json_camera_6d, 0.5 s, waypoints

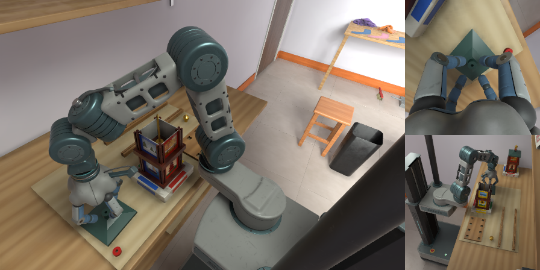R -275 200 597, -8 73 68, -49 57 -66, 46, tips 0 -32 157, 33 0 158, 0 33 158, -33 0 158. Base. Camera 655, 8 -72 -68
{"arm": {"position": [-0.275, 0.200, 0.597], "rotation": [0.870, 0.383, -0.309, -0.487, 0.572, -0.661], "gripper": 0.046, "thumb": [0.000, -0.032, 0.157], "index": [0.033, 0.000, 0.158], "middle": [0.000, 0.033, 0.158], "ring": [-0.033, 0.000, 0.158]}, "base": [0.000, 0.000, 0.000]}

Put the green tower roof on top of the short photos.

{"arm": {"position": [-0.277, 0.221, 0.618], "rotation": [0.870, 0.383, -0.310, -0.487, 0.572, -0.661], "gripper": 0.046, "thumb": [0.000, -0.032, 0.158], "index": [0.033, 0.000, 0.158], "middle": [0.000, 0.033, 0.158], "ring": [-0.033, 0.000, 0.158]}, "base": [0.000, 0.000, 0.000]}
